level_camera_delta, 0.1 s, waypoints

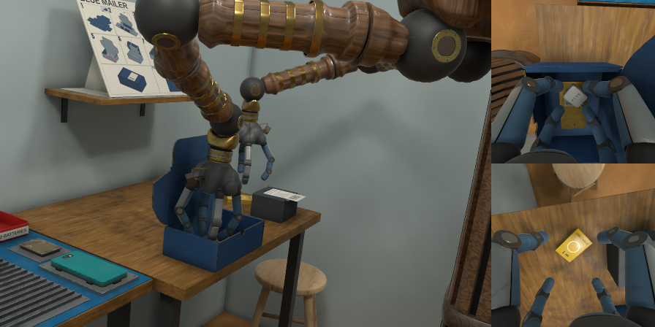R 36 410 1711, 0 100 0, 11 0 -99, 126, tips 0 -73 179, 72 0 179, 0 72 179, -72 0 179. L -48 448 1211, -8 100 -6, -96 -9 -27, 56, tips 0 38 179, 38 0 179, 0 -38 179, -40 0 179. Base. Camera 1309, 2 21 98, 99 -11 0

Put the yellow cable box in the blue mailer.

R500499500500500500501t500500500i500500500m500500500r500500500 L505469498500500500499t500500500i501500500m500500500r502500500 B500500500
